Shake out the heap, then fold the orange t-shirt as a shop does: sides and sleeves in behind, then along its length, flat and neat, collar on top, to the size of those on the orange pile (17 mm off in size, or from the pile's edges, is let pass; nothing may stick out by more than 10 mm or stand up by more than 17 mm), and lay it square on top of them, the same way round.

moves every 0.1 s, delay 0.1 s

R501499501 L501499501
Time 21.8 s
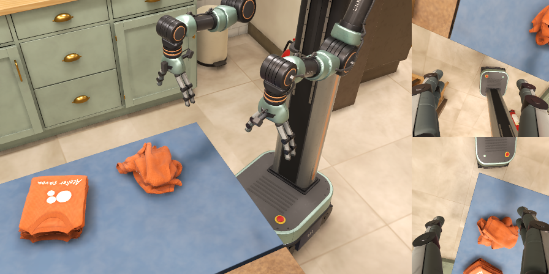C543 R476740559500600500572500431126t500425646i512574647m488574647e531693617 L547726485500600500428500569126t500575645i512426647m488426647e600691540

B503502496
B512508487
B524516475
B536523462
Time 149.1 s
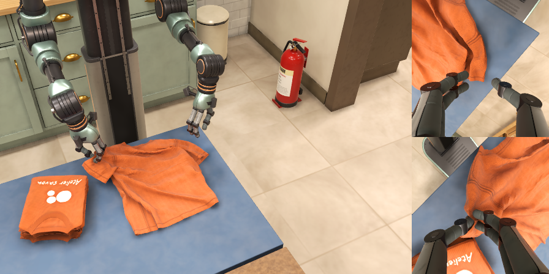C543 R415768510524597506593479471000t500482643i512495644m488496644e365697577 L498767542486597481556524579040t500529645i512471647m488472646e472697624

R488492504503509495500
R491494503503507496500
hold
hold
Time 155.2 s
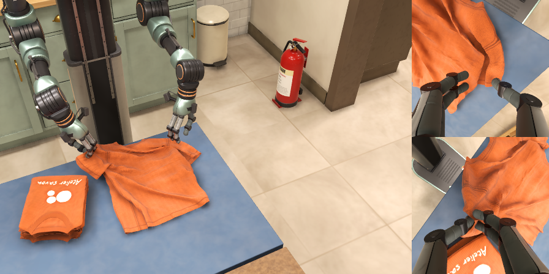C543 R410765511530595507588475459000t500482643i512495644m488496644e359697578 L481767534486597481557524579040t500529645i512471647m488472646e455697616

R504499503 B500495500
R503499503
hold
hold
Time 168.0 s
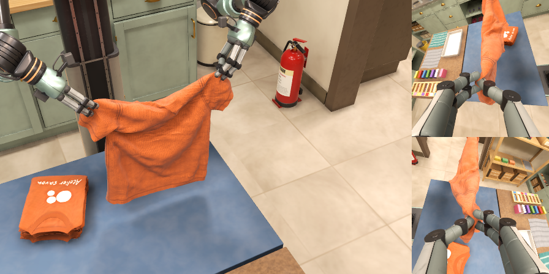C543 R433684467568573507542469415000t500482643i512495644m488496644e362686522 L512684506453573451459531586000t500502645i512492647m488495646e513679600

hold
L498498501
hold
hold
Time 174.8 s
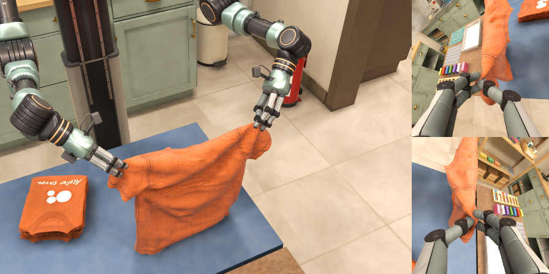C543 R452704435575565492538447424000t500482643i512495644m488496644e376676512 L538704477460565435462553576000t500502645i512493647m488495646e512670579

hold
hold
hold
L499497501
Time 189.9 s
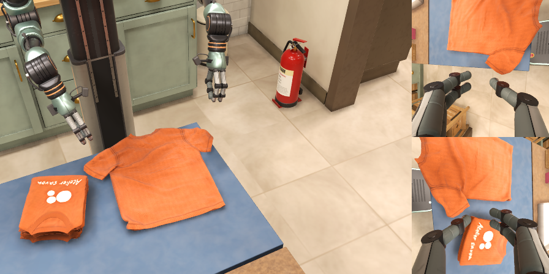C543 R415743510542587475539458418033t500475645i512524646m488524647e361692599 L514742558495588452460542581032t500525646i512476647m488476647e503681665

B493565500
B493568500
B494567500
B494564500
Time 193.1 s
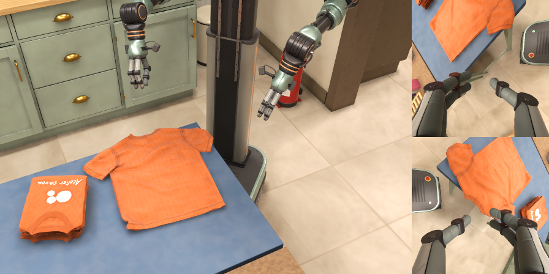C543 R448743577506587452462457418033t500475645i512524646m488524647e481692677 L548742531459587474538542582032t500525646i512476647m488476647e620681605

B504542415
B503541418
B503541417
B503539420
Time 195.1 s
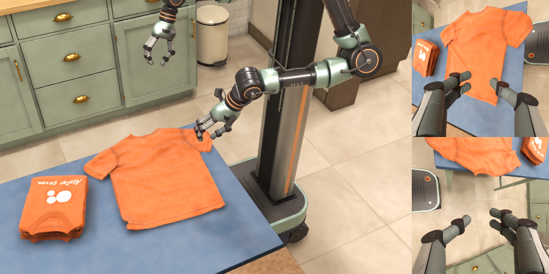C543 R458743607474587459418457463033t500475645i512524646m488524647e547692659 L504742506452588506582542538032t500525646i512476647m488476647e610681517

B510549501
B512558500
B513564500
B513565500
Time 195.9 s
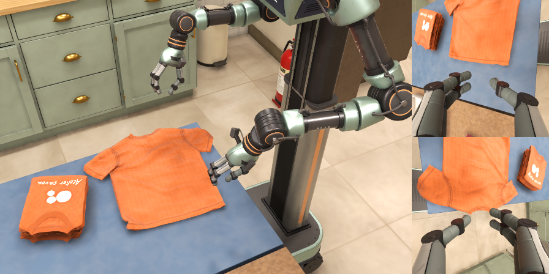C543 R469743559473588460418458462033t500475645i512524646m488524647e557692614 L516743459452587507582542538032t500525646i512476647m488476647e621681471

B504522500
hold
hold
hold
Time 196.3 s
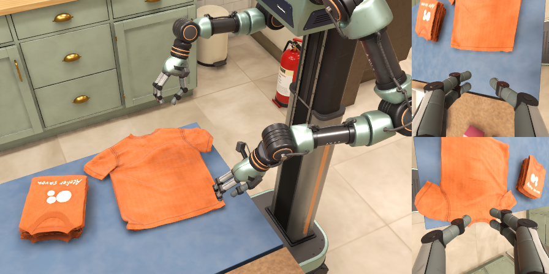C543 R471743551473588460418458462033t500475645i512524646m488524647e559692609 L518743451452587507582542538032t500525646i512476647m488476647e622682466

hold
hold
hold
hold
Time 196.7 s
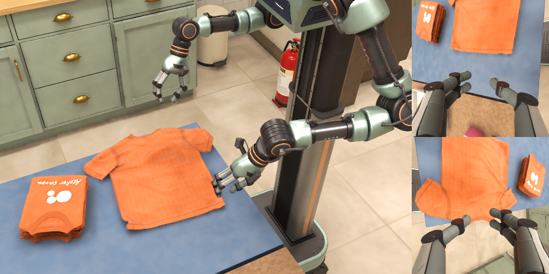C543 R471743553474587459418457462033t500475645i512524646m488524647e559692608 L517742453452588506582542538032t500525646i512476647m488476647e622681466

hold
hold
R499499502t500499500i500501500m500501500 L499498503
R492496499500501500500 L493495502500500499500t500501500i500499500m500499500
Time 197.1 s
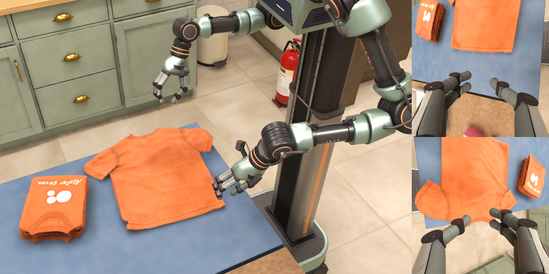C543 R471743552473587459418458462033t500475645i512524646m488524647e559692608 L517742452452588506582542538032t500525646i512476647m488476647e622681466

R484492495501501499500 L485491500
R473487491503502498500 L475487499500500498500
R464483488504503497500 L467484500500500496500
R460480486503503497500 L463481501500500496500
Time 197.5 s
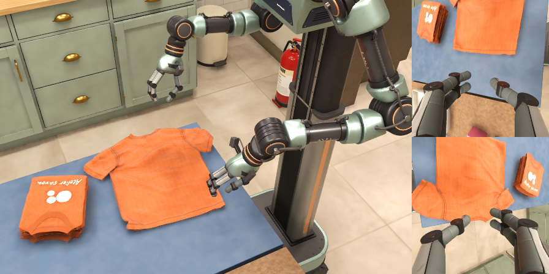C543 R463739550474589462416460463034t500474645i512525647m488525647e548696602 L510739452454589506583540538034t500526646i512475647m488475647e611689469

R461481487503503497500 L463480501499500496500
R463480486503503498500 L464480501499499496500
R465479485504503498500 L465480502500499496500
R465478482504503498500 L464479502500500496500
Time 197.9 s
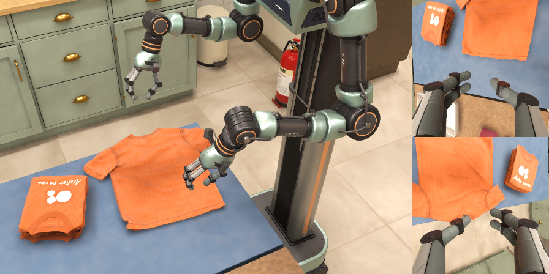C543 R447731544476591467413465465034t500474645i512525647m488525647e529697592 L495731452459591506585536539034t500526646i512475647m488475647e589696475

R466479481503503498500 L464479501500500496500
R466479480504502497500 L463479501499500495500
R466479480505502497500 L463479502498500494500
R466478479506502497500 L463478503498501493500
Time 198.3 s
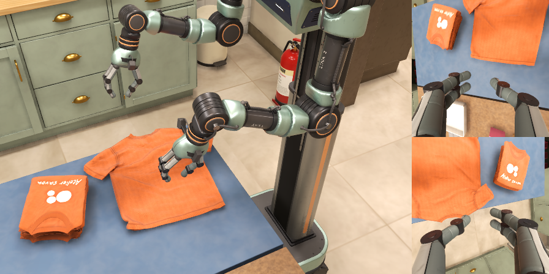C543 R432723536479594474411471466034t500474645i512525647m488525647e511693580 L480723452466594505587530538034t500526646i512475647m488475647e565695480

R467479479506501497500 L463478503499501493500
R468478478506501497500 L463478503499501494500
R469478478505501497500 L464479503498501494500
R469477476505501497500 L464478503498501493500
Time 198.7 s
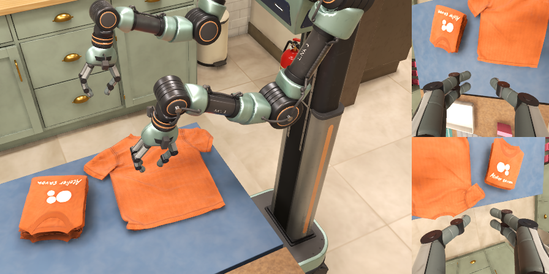C543 R418715527483597482409478466034t500474645i512525647m488525647e494682569 L464715453475597504590522537034t500526646i512475647m488475647e543688482

R470478477505501497500 L465478503498501493500
R477482481505501498500 L471482503499501495500
R484486486503501499500 L479486503499501497500
R493492492 L490492502
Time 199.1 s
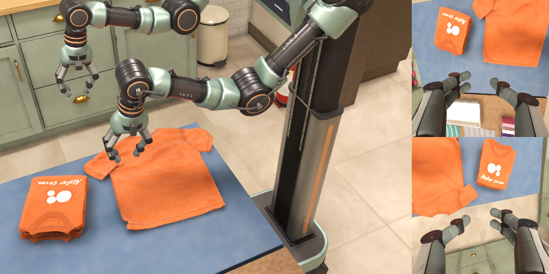C543 R407707518487599490407485466034t500474645i512525647m488525647e481668562 L450707454484599502593514535034t500526646i512475647m488475647e528677481

R499496498500500500500
R503498501
L502499501500500500500
L501499500
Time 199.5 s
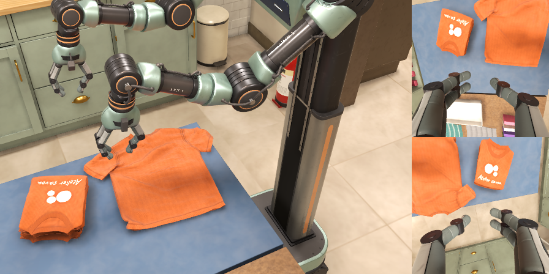C543 R405706517488599490407485466034t500474645i512525647m488525647e480667561 L449706455484599502593514534034t500526646i512475647m488475647e527676482

hold
hold
hold
R502498501
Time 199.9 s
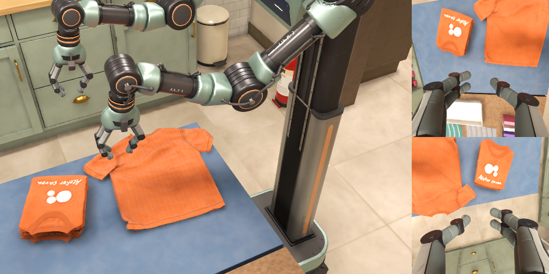C543 R405706517488599490407485466034t500474645i512525647m488525647e480667561 L448706455485599502593514534034t500526646i512475647m488475647e527676481

L503499501
R502498501
hold
hold
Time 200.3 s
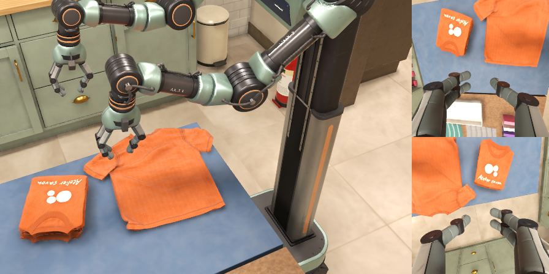C543 R405706517488599490407485466034t500474645i512525647m488525647e480667561 L449706455485599502593514534034t500526646i512475647m488475647e527676481

hold
R502500500 L501500500
R502503500e498502499 L502503500e499503498
R502508501e498507499 L502508500e499508498
R501512501e498512500 L502513501e498513499
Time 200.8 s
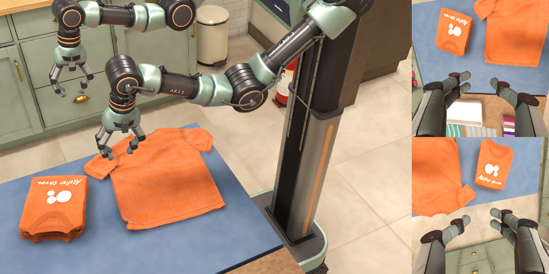C543 R406708517488599490407485466034t500474645i512525647m488525647e481668561 L449708454485599502593514534034t500526646i512475647m488475647e528678481

R501516501e498515499 L501516501e498516499
R501521501e498518500 L501521501e499519499
R501525501e499520500 L501525501e500521499
R501524501e498520500 L501525500e500521499
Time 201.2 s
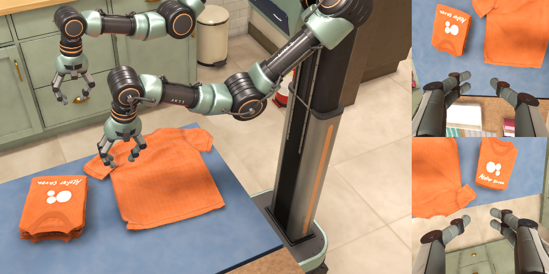C543 R406717517488599490407485466034t500474645i512525647m488525647e481676562 L449717455485599502593514534034t500526646i512475647m488475647e528686481

R501523500e498520500 L501522500e499521498
R501520500e498519499 L501519500e498520498
R502520500e498520499 L501520501e498520499
R502520501e498520499 L501521501e499521499
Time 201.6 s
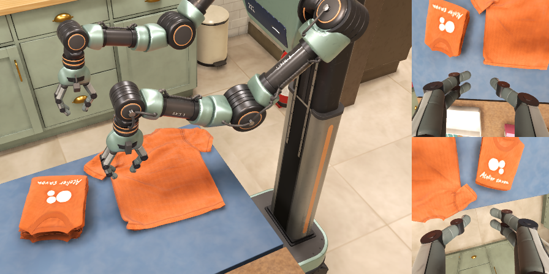C543 R405726517488599490407485466034t500474645i512525647m488525647e481686562 L449726454485599502593514534034t500526646i512475647m488475647e528695481

R501521501e498520500 L501521501e499521499
R501522501e498520500 L501522501e499521499
R501521501e498520499 L501521500e499520499
R502520501e498520499 L501520500e498520498
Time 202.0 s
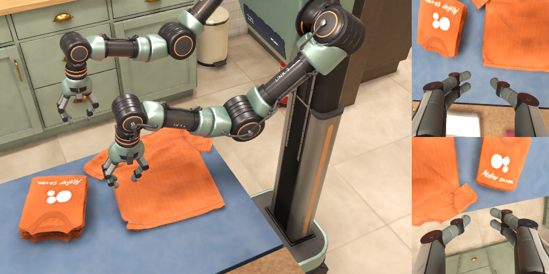C543 R406736517488599490407485466034t500474645i512525647m488525647e481695562 L449736455485599502593514534034t500526646i512475647m488475647e528705481

R501520500e498519499 L501520500e499520498
R501520500e498519499 L501519501e499520499
R501521500e498519499 L502521501e499521499
R501521501e499520500 L501521501e499521499
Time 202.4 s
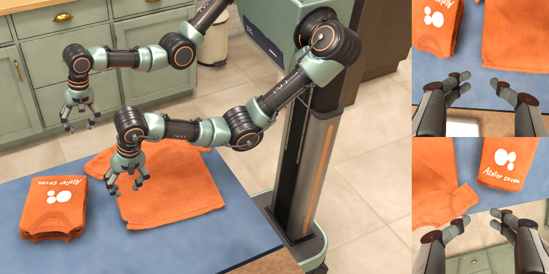C543 R405745517488599490407485466034t500474645i512525647m488525647e481704562 L449745455485599502593514534034t500526646i512475647m488475647e528714481

R501519501e498520499 L501520500e499520499
R502520501e498520499 L501520500e498520498
R501520501e498520499 L501520500e499520499
R501520500e498519499 L501520501e499520499
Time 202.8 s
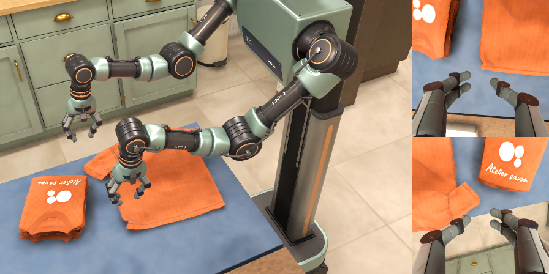C543 R406754517488599490407485466034t500474645i512525647m488525647e481713562 L449754455485599502593514534034t500526646i512475647m488475647e528723481

R501520500e498519499 L501521501e499520499
R502521500e499520499 L501522501e499521499
R501520501e499520500 L501520500e499521499
R501520501e498520500 L501520500e499520499
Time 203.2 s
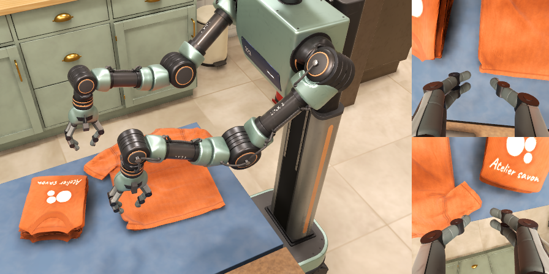C543 R406763517488599490407485466034t500474645i512525647m488525647e481722561 L449763455485599502593514534034t500526646i512475647m488475647e528732481

R501520501e498520500 L501520500e499520499
R501519501e498519499 L501519501e499520499
R501516501e498518499 L501515501e498519499
R501511500e498514499 L501511500e497515498
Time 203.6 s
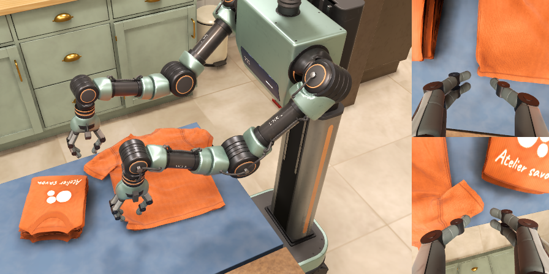C543 R405771517488599490407485466034t500474645i512525647m488525647e480731562 L449771455485599502593514534034t500526646i512475647m488475647e528740481

R501506500e498508499 L501506500e498509498
hold
hold
R502503500501500499500 L501503501500500499500
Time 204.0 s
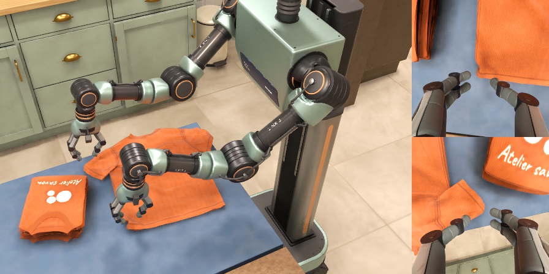C543 R405772517487599490407485466034t500474645i512525647m488525647e480733561 L449772454485599502593514534034t500526646i512475647m488475647e527743481

R501507500 L500508501500500498500
R500511498502499498500 L499512501500500496500
R499514498503499497500 L498514502500500496500
R499516497504499496500 L498515502500500495500
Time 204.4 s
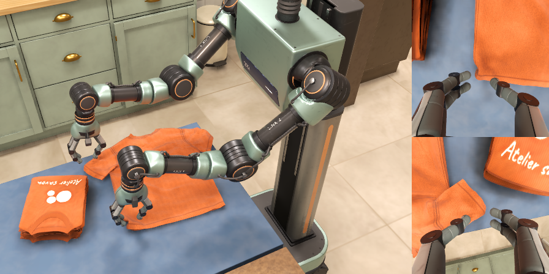C543 R405777516491599493407489465034t500474645i512525647m488525647e479731561 L448777455489599502593509534034t500526646i512475647m488475647e526742481

R499516497503499496500 L499516502499499495500
R500515497503499497500 L499515502499499495500
R500514498503499497500 L499515502500500496500
R500512498502499497500 L499511502500500496500
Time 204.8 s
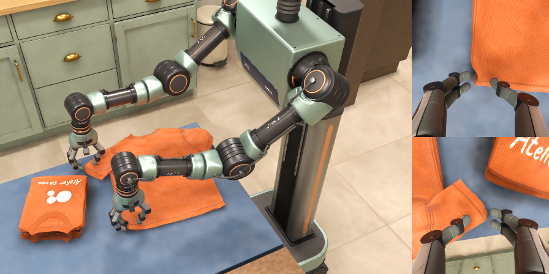C543 R405784515497600499407497463034t500474645i512525647m488525647e475724559 L448785456497600502594502535034t500526646i512475647m488475647e524739481

R500508499501499498500 L500509501500500497500
R501504500501500499500 L500504501
hold
R502500501t500500501
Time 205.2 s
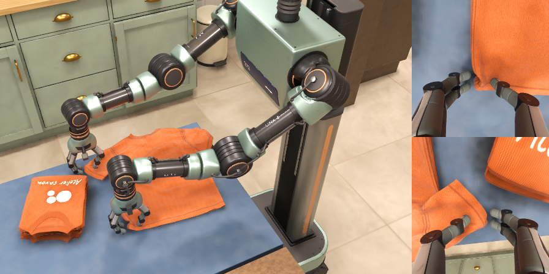C543 R404786514499600500407499463034t500474645i512525647m488525647e472718558 L447786456499600502594500535034t500526646i512475647m488475647e523738480

hold
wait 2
Rt500504500i500496500m500496500 Lt500495500i500505500m500504500
Rt500505500i500495500m500495500 Lm500505500
Rt500505500i500495500m500495500 Lt500494500i500505500m500505500
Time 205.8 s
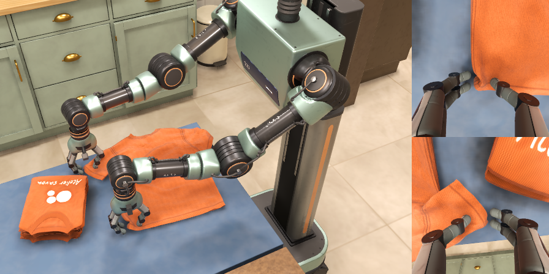C543 R404786514499600500407499463031t500476646i512523647m488523647e472718558 L447786456500600502594500535030t500524646i512477647m488477647e522738480

Rt500505500i500495500m500495500 Lt500495500i500505500m500505500
Rt500505500i500495500m500495500 Lt500495500i500505500m500505500
Rt500505500i500495500m500495500 Lt500495500i500505500m500505500
Rt500505500i500495500m500495500 Lt500495500i500505500m500505500
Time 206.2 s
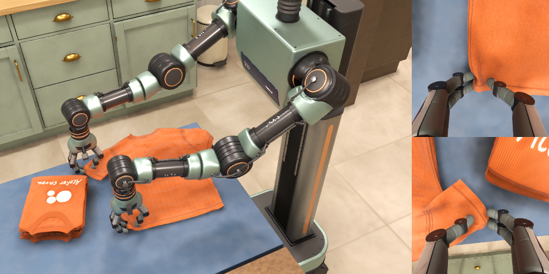C543 R404786514499600500407499463019t500482645i512517647m488518647e472718558 L447786456499600502594500535018t500518646i512483647m488483647e522738480

Rt500504500i500495500m500495500 Lt500495500i500505500m500505500
Rt500504500i500495500m500495500 Lt500495500i500506500m500505500
Rt500504500i500495500m500495500 Lt500495500i500506500m500505500
Rt500504500i500495500m500494500 Lt500495500i500506500m500505500
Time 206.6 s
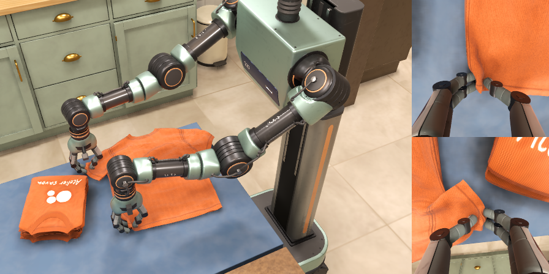C543 R404786514499600500407499463008t500487645i512512647m488512647e472719558 L447786456499600502594500535007t500512645i512489647m488488647e522738480

Rt500504500i500495500m500494500 Lt500495500i500506500m500505500
Rt500504501i500495500m500494500 Lt500495500i500506499m500505500
Rt500504501i500495500m500494500 Lt500495500i500507499m500506500
Rt500505500i500494500m500493499 Lt500497500i500507499m500506500
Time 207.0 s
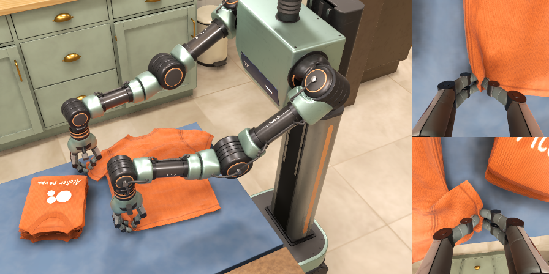C543 R404786514499600500407499463000t500491646i512507647m488507648e472719558 L447786456499600502594500535000t500508646i512493648m488493647e522738480

Rt500500499i500494499 Lt500499499i500505499m500504499
Rt500513494i500490495m500488494 Lt500487494i500512495m500511495
Rt500524487i500483490m500480489 Lt500476487i500520489m500519490
Rt500532480i500477486m500475485 Lt500469481i500525485m500524486
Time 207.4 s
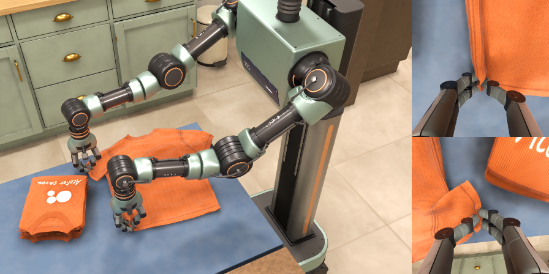C543 R404786514499600500407499463000t500491646i512504647m488504647e472718558 L447786456499600502594500535000t500507646i512495648m488496647e522738480

Rt500531481
hold
hold
hold
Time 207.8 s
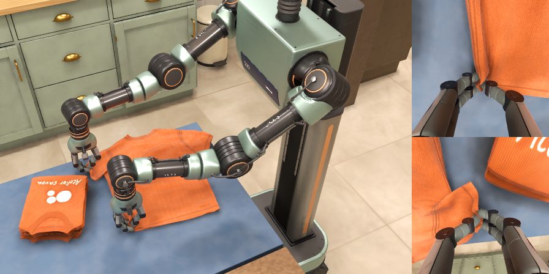C543 R404786514499600500407499463000t500492646i512503647m488504647e472719558 L447786456499600502594500535000t500505645i512496647m488498646e523738480

hold
R501498501499500501500 L501498500500500501500
R501495502498500502500 L502495499500500502500
R501491504497500503500 L503492497501500503500
R502487505497501504500 L504489497501501504500
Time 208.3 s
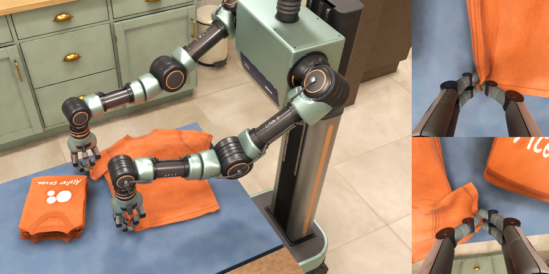C543 R404784515496600497407495463000t500492646i512503647m488504647e474724559 L447784455496600502594503535000t500505645i512496647m488498646e524739480

R503485505497501505500 L504488497501501504500
R504484505496501505500 L504490497501500504500
R504485505496500504500 L503491497501500504500
R504486505496500504500 L503492498500500503500
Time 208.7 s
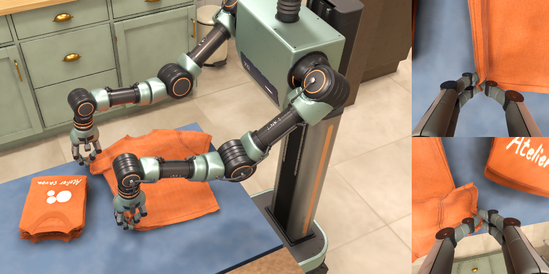C543 R405778516490599492408488464000t500492646i512503646m488504647e479732561 L448781454491600504594507535000t500505645i512496647m488498646e526741479

R505486504496501504500 L503493499500500503500
R506487505496501503500 L504494500500500503500
R507487505497501503500 L504495500500500503500
R507488505497500503500 L503496500500500503500
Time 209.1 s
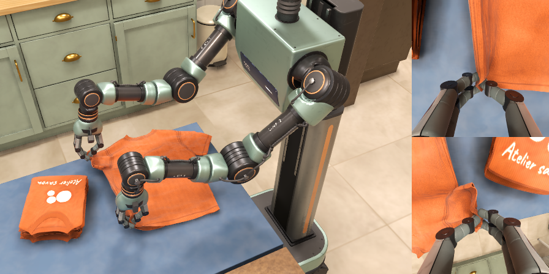C543 R407773518484598486408480466000t500492646i512503646m488504647e483737563 L449778453487599504593511535000t500505645i512496647m488498646e528743480

R507490504497500503500 L503497500
R506493504 L502498500500500501500
R504496502499500501500
L501499500
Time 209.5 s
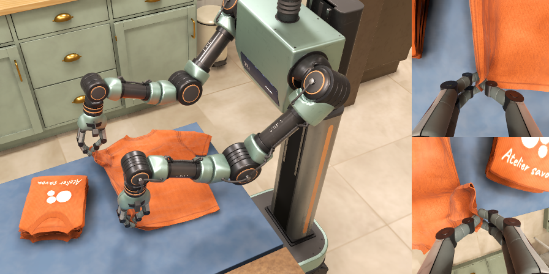C543 R409770519482597484409477467000t500492646i512503646m488504647e486740564 L450778453485599504593513535000t500505645i512496647m488498646e529744480

hold
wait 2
R501498501 L501499501500500501500
R503496502499501501500 L502498501
R506493503498501502500 L503497501500500502500
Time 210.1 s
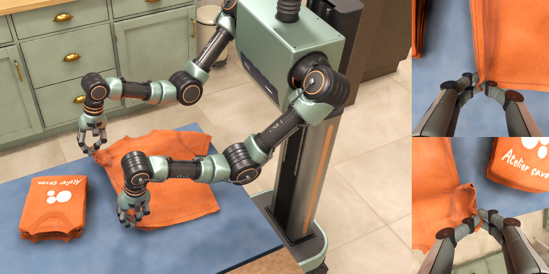C543 R409770519482597484409477467000t500492646i512503646m488504647e486741564 L450778453485599504593513535000t500505645i512496647m488498646e529745480

R511490504496500503500 L504496501500500503500
R513487505494500504500 L505496501500500504500
R515487506494500504500 L505496501500501505500
R515488506494501504500 L505496502500501505500
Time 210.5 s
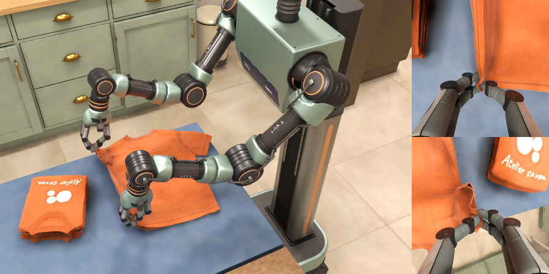C543 R413766521477595477410471469000t500493646i512503646m488504647e491746566 L451776454480598504592517535000t500505645i512496647m488498646e532747481

R516490506494501504500 L506497502500501505500
R517492507493501504500 L506497502500500505500
R518494507493500504500 L507498502500500506500
R519496508493500503500 L507498502500500506500
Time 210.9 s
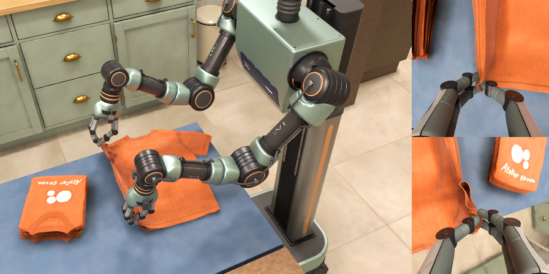C543 R419762523471591469411463473000t500493646i512503646m488504647e499751569 L453776454473596504591524534000t500505645i512496647m488498646e537750482

R519498507494500503500 L507499502500500506500
R519500507494500502500 L507499503500500506500
R519500507494499502500 L507500503500500506500
R519500507495499502500 L508501503500500505500
